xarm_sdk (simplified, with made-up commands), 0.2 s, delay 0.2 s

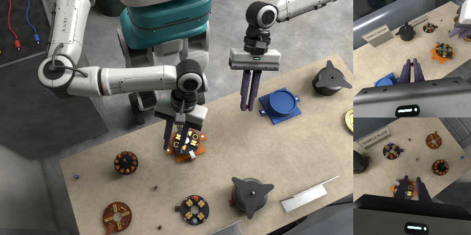R 517 -131 959, 35 -26 -90, -60 -80 0, 30. L 474 112 1002, 61 -21 -77, -33 -94 0, 10. Base. Camera 747 -206 1788, -35 13 -93, 30 95 1
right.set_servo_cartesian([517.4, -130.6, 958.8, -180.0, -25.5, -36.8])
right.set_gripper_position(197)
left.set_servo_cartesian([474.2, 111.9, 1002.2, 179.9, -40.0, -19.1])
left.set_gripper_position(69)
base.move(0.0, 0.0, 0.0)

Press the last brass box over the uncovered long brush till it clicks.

right.set_servo_cartesian([510.6, -224.8, 972.8, -180.1, -29.9, -28.3])
left.set_servo_cartesian([483.3, 25.0, 982.6, 180.3, -39.7, -5.9])
left.set_gripper_position(0)
base.move(0.1, 0.0, 0.0)
